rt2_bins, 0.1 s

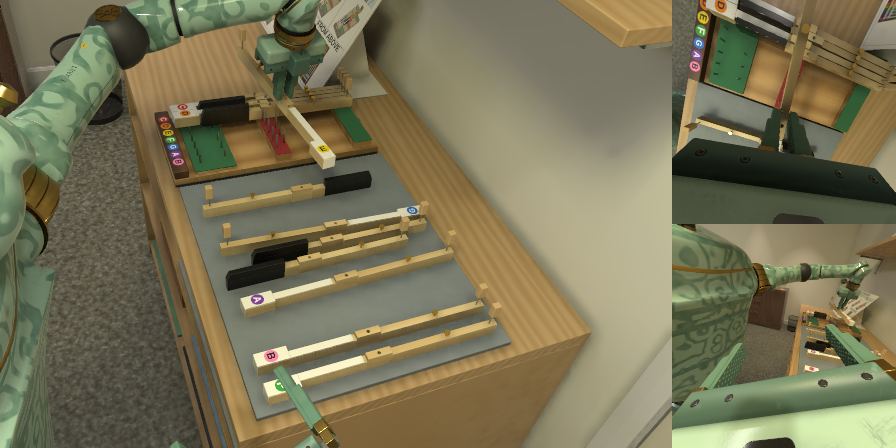R 396 -62 241, -41 91 -7, 83 41 38, 110. L 488 629 171, -8 18 -98, 92 39 0, 11. Base. Camera 399 -382 814, 16 71 -69, 99 -12 10

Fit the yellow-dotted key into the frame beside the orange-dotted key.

0 128 128 128 128 128 128 0 127 133 128 128 128 100 255 128 128 128
